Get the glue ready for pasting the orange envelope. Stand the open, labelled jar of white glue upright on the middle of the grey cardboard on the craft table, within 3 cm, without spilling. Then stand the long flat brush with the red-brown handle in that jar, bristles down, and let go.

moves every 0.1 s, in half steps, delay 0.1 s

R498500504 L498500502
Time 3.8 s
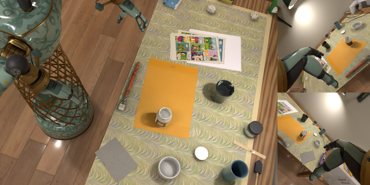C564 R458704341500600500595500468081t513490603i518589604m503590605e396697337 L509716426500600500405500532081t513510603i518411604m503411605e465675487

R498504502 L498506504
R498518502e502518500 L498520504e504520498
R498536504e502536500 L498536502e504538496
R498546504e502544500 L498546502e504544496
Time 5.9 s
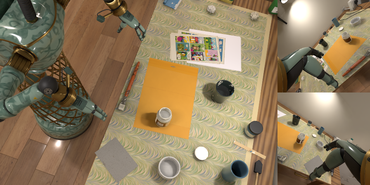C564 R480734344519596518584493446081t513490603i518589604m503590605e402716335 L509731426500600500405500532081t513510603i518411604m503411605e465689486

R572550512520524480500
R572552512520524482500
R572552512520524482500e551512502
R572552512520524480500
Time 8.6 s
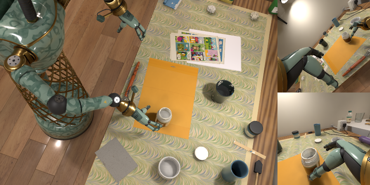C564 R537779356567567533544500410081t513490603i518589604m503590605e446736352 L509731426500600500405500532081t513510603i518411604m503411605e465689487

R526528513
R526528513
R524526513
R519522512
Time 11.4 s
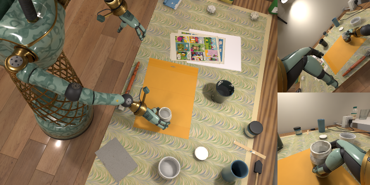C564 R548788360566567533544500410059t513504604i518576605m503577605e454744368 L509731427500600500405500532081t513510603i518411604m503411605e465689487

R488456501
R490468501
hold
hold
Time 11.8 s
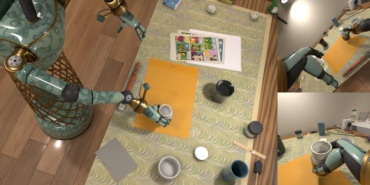C564 R547780360567567532544500410059t513504604i517576605m503576605e453738364 L509731426500600500405500532081t513510603i518411604m503411605e465689487

hold
hold
hold
R488498503
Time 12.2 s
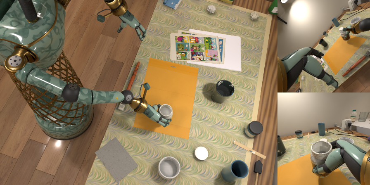C564 R548780360566567533544500410059t513504604i517576605m503576605e453738364 L509731426500600500405500532081t513510603i518411604m503411605e465689487

hold
R490498503
hold
hold
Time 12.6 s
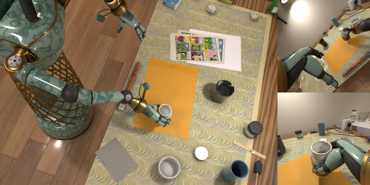C564 R547780360567567533544500410059t513504604i517576605m503576605e453738363 L509731426500600500405500532081t513510603i518411604m503411605e465689487

R479498490
R461496478
R446496464e459494442
R432498451
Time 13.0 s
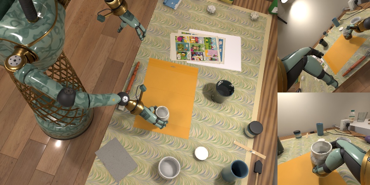C564 R542780357567567532544500410059t513504604i517575605m503576605e450736358 L509731427500600500405500532081t513510603i518411604m503411605e465689487

R423498440
R418498435
R416500435
R416498437
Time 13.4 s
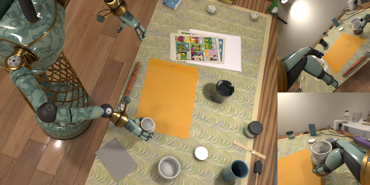C564 R526779343567567532544500410059t513504604i517575605m503576605e436735343 L509731426500600500405500532081t513510603i518411604m503411605e465689487

R416498437
R418498435
R418498435
R421500439t500518499i500489500
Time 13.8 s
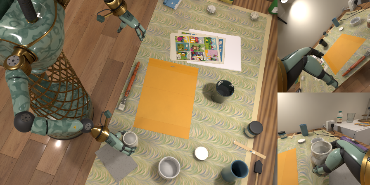C564 R508779328567567533544500410059t513504604i517575605m503576605e417734334 L509731426500600500405500532081t513510603i518411604m503411605e465689487

R432510447
R445520458
R467532478
R489540495
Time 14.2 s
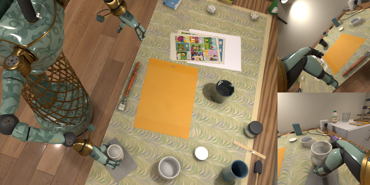C564 R494783316567567533544500410059t512504604i518575605m503576605e403735332 L509731426500600500405500532081t513510603i518411604m503411605e465689487

R498532502
R498520504
R496510504
hold
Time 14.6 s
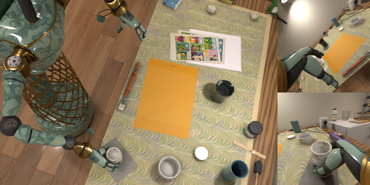C564 R494789316567567533544500410059t512504604i518575605m503576605e404738332 L509731426500600500405500532081t513510603i518411604m503411605e465689487

hold
R498500502
Rt501513499i500492500m501494499
R500502502t500505500i500497500m500498500
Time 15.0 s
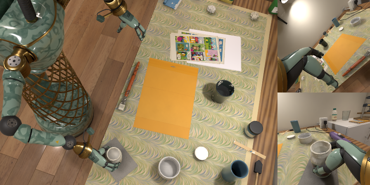C564 R494789316567567533544500410059t513504604i518575605m503576605e405738332 L509731426500600500405500532081t513510603i518411604m503411605e465689487

Rt500499500i500501500m500501500
R496500502t499498500i500503500m500503500
R496494502t499497500i500504500m500504500
R496472500t499497500i500504500m500504500
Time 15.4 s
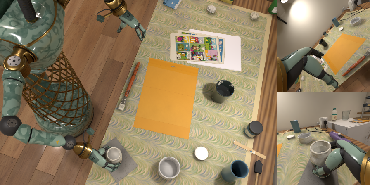C564 R494789316567567533544500410065t512501604i518578605m503579605e404738332 L509731426500600500405500532081t513510603i518411604m503411605e465689487

R494448501t500489499i500508500m500511500
R492428501t500489499i500507500
R492420505498498500500t501492499i500507499
R497428528494492505500
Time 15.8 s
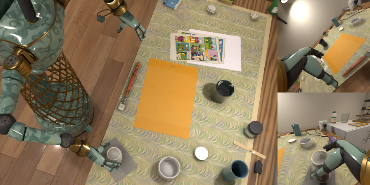C564 R493777315567567532544500410081t512491603i518587605m503589605e401733332 L509731426500600500405500532081t513510603i518411604m503411605e465689487

R506444558489486509500
R515472583483482514500
R521496598480478518500
R522508604480476518500e551482504
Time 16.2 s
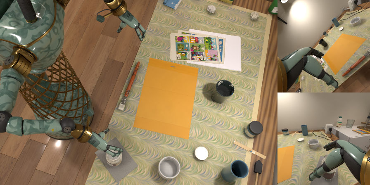C564 R495768332554578532556495417081t513489603i518588605m503590605e403727332 L509731426500600500405500532081t513510603i518411604m503411605e465689487

R522512604480474518500
R522512604480474518500
R522510604480476518500
R520510604480476518500
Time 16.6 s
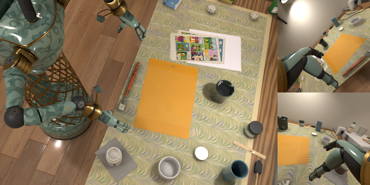C564 R500771354537589527571491430081t513489603i518588605m503590605e417722336 L509731426500600500405500532081t513510603i518411604m503411605e465689487

R520510604480476518500
R522512606480476518500
R522512606480476518500
R522512604482474518500e578490570
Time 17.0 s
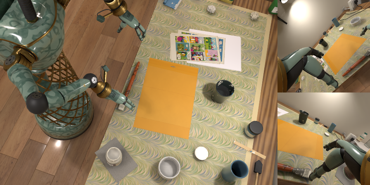C564 R504774374521596518582492444081t513489603i518588605m503590605e431716344 L509731426500600500405500532081t513510603i518411604m503411605e465689486

R520512604482474518500e571498575
R520516602482476516500
R519526594481478514500
R512542573485482512500
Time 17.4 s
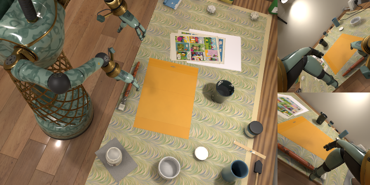C564 R508777396506600506592497461081t513489603i518588605m503590605e447714361 L509731427500600500405500532081t513510603i518411604m503411605e465689486

R508552549491488509500
R503548524
R499538506500498500500
R498520498
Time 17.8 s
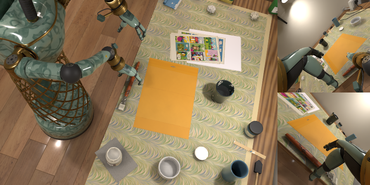C564 R510789406500600499595500468081t513489603i518588605m503590605e455721374 L509731427500600500405500532081t513510603i518411604m503411605e465689486

hold
R496500500
hold
Rt500504501i500495501m500496500
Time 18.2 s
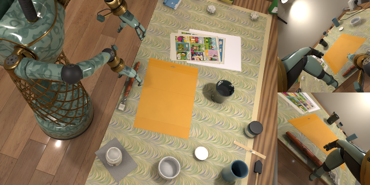C564 R510789406500600500595500468081t513489603i518588605m503590605e455721374 L509731427500600500405500532081t513510603i518411604m503411605e465689487

R498510498t500512501i500488501m500488500
R500524498t500513501i500489500m500488500
R500530496t500513500i500493499m500488500e506526501
R498530496t500512500i500492499m500488500e506530499
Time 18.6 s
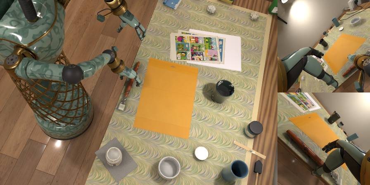C564 R510793406500600500595500468063t513501605i518576606m503578605e456723374 L509731427500600500405500532081t513510603i518411604m503411605e465689487

R498526498t500512500i500489500m500488500
R498522498t500506500i500490500m500495500
R498512498t500504500i500495500m500495500
Rm500499500
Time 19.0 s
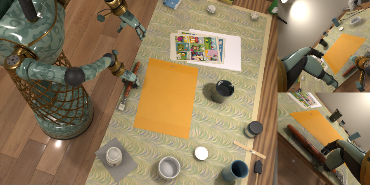C564 R511798405500600500595500468041t513512605i518565606m503567605e457727375 L509731427500600500405500532081t513510603i518411604m503411605e465689487

Rt500512498i499493499m500495499
Rt500502500i500497500m500499500
Rt500510498i500493499m500495499
Rt500496500i500503500m500500501
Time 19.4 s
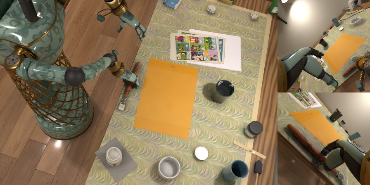C564 R511798405500600500595500468031t513519604i518560605m503564605e457727375 L509731427500600500405500532081t513510603i518411604m503411605e465689487

R498500498
R502500496t500494501
Rm500501500
hold
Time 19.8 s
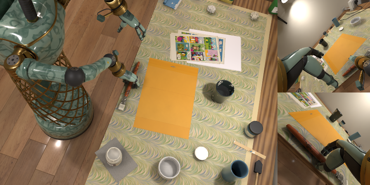C564 R511799405500600500595500468036t513515604i517563605m503564606e457728375 L509731427500600500405500532081t513510603i518411604m503411605e465689487

hold
Rt500505500i500496500m500494499
Rm500494500
Rt500505500i500496500m500495500
Rt500504500i500496500m500495500
Rt500504500i500496500m500495500
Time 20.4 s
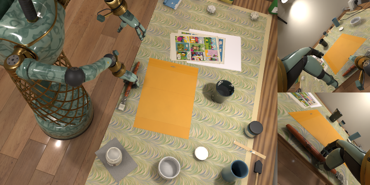C564 R511798405500600500595500468026t513520604i517559605m503558605e457728375 L509731427500600500405500532081t513510603i518411604m503411605e465689487

Rt500504500i500496500m500495500
Rt500504500i500496500m500495500
Rt500504500i500496500m500495500
Rt500502500i500496500m500497500
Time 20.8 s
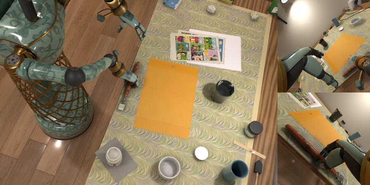C564 R511798405500600500595500468017t513524605i517554605m503552606e457728375 L509731427500600500405500532081t513510603i518411604m503411605e465689487

Rt500499500i500496500m500500499
Ri500495500
Rt500505499i500499500m500497499
Rt500511497i500498498m500496499
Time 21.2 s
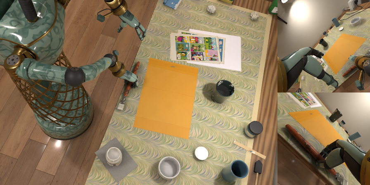C564 R511798405500600500595500468016t513522605i518550606m503552605e457728375 L509731427500600500405500532081t513510603i518411604m503411605e465689487

Rt501513497i500497498m500495499
R496488498t501511497i500495498
R496466498
R498454498
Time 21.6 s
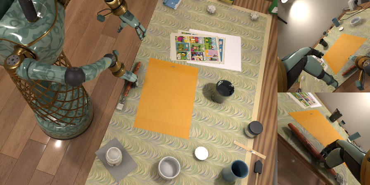C564 R511797405500600500595500468013t513525604i518552605m503551606e456725374 L509731427500600500405500532081t513510603i518411604m503411605e465689487

R498456498
R496470500
R496486500
hold
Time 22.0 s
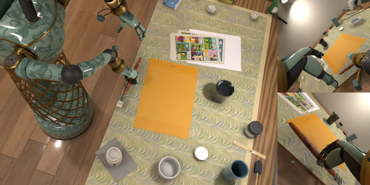C564 R511789405500600500595500468013t514525604i518552605m503551606e455721374 L509731427500600500405500532081t513510603i518411604m503411605e465689487

R498500498
hold
R497490490504502498500
R497472476509504493500
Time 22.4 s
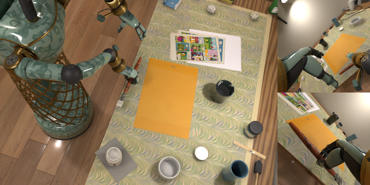C564 R511788405500600500595500468013t514525604i518552605m503551606e455721374 L509731427500600500405500532081t513510603i518411604m503411605e465689487

R498452460517508488500t499509498m501495498
R498434446524510483500e460482428
R495426436528510479500
R494424430528510479500
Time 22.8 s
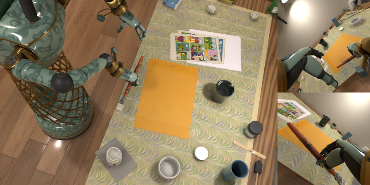C564 R512774394513598517592495461013t513525605i518551605m504551606e446716358 L509731427500600500405500532081t513510603i518411604m503411605e465689487

R492424430528512481500
R490426429528512481500
R490428427526512479500
R489430425526512479500
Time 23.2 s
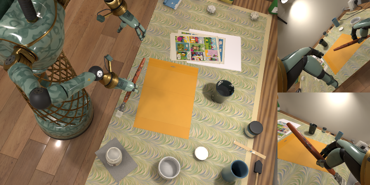C564 R511759380528590534587491452013t513525605i518551605m504551606e434714347 L509731426500600500405500532081t513510603i518411604m503411605e465689487

R487434423528510481500
R485442421528510481500
R483454417526512479500e447532472
R480464416526512479500
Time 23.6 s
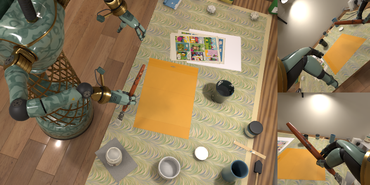C564 R509744360546573550581489442013t513525605i518551605m504551606e416718336 L509731426500600500405500532081t513510603i518411604m503411605e465689487

R478474414528512481500t501510497m500494497
R478482410528512481500
R476488410526512479500
R476494412526512481500
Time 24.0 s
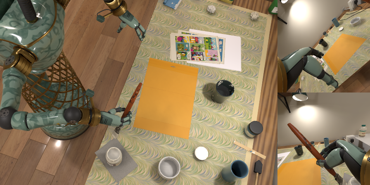C564 R505739342559556559575491434013t514525605i518551605m504550605e407724333 L509731426500600500405500532081t513510603i518411604m503411605e465690487

R477496420524510483500
R480498432520508484500
R484500449515506488500
R488498467509504493500
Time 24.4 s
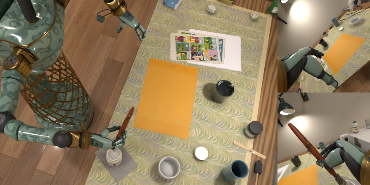C564 R501738324570536562568494427013t514525605i518551605m504550605e402731332 L509731426500600500405500532081t513510603i518411604m503411605e465690487

R492498485506504495500
hold
R496498504
hold
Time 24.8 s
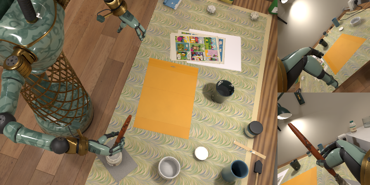C564 R500738321571533562567495426013t514525605i518551605m504550605e402732332 L509731426500600500405500532081t513510603i518411604m503411605e465690487

R498498504
R500508504
R503526506
R500540504
R496548502
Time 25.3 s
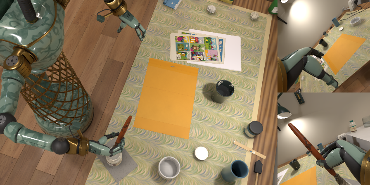C564 R500742321571533562567495426013t514525605i518551605m504550605e402733332 L509731426500600500405500532081t513510603i518411604m503411605e465690487

R494550501
R492550499
R492552499
R492552499
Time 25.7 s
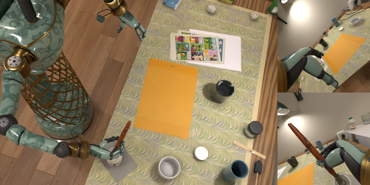C564 R499753320571532562567495426013t514525605i518551605m504550605e402738332 L509731426500600500405500532081t513510603i518411604m503411605e465690487

R494546499
R496538500
R496530500
R496522502
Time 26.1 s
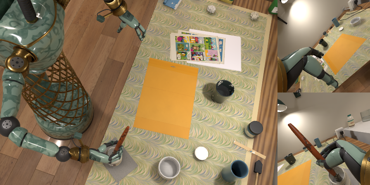C564 R499763319571533562567495426013t514525605i518551605m504550605e403742332 L509731426500600500405500532081t513510603i518411604m503411605e465690487

R496514502
hold
hold
R498498504
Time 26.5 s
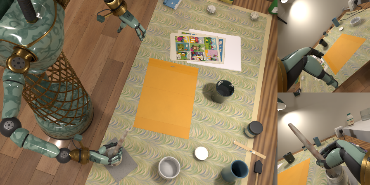C564 R498766319571533562567495426013t514525605i518551605m504550605e403743332 L509731426500600500405500532081t513510603i518411604m503411605e465690487

hold
hold
hold
R499498506
